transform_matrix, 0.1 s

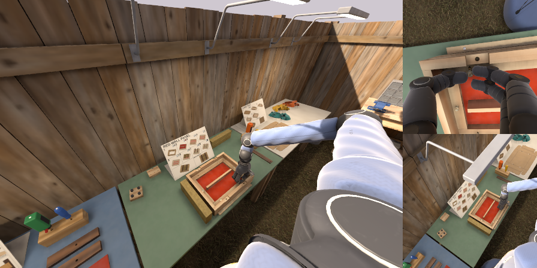R 515 -586 68, -4 -7 -100, 0 100 -7, 7, tips 0 -16 158, 15 14 160, -15 13 159. Base. Camera 133 -51 929, 71 -37 -60, -47 -88 0
matrix: -0.999 0.004 -0.037 0.515 0.007 0.998 -0.066 -0.586 0.037 -0.066 -0.997 0.068; gripper: 0.007; thumb: 0.000 -0.016 0.158; index: 0.015 0.014 0.160; middle: -0.015 0.013 0.159
base: 0.000 0.000 0.000

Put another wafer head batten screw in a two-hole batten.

matrix: -0.999 0.008 -0.043 0.515 0.011 0.997 -0.073 -0.586 0.042 -0.073 -0.996 0.063; gripper: 0.005; thumb: 0.000 -0.015 0.158; index: 0.015 0.012 0.159; middle: -0.015 0.014 0.159
